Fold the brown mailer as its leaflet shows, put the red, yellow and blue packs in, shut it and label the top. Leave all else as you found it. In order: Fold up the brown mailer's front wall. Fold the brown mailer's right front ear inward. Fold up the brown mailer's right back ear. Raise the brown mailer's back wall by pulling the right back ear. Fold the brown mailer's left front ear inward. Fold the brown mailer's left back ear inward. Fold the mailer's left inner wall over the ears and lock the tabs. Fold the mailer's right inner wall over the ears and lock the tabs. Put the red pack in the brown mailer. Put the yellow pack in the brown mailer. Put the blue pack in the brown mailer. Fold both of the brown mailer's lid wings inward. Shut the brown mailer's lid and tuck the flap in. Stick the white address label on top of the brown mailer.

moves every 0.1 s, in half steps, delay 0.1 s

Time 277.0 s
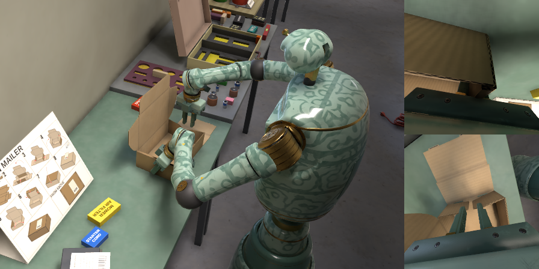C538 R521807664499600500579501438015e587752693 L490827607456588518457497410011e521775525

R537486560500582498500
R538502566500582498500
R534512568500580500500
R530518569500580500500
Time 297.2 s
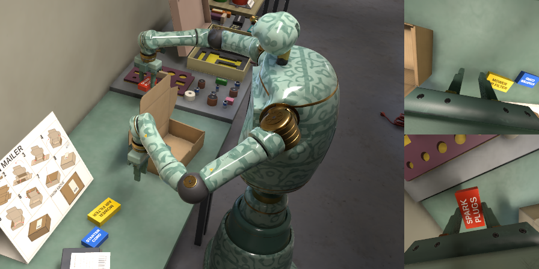C538 R472801716500600500589500454044e544742727 L480803572499600500458500409034e522756513

hold
hold
B500501499
B497505491
B491512476
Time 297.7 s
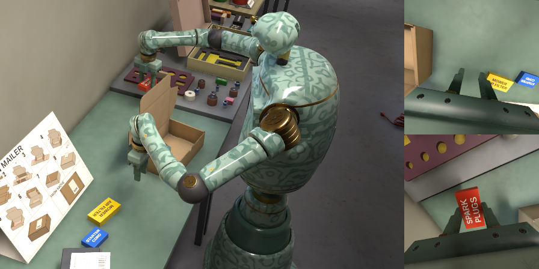C538 R472801716500600500589500454044e545742726 L479803572499600500458500409034e521756513

B486521459
B481529445
B478535435
B477537430
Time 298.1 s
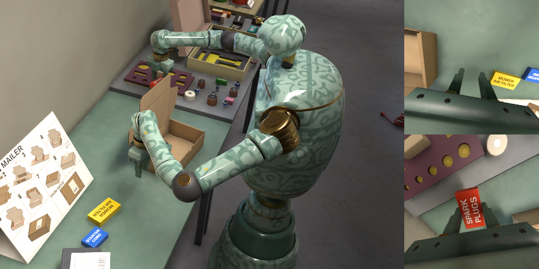C538 R492801721500600500582500443044e569742722 L481803578499600500447500415034e515756514

B477537430
B479534435
B482529445
B486521459
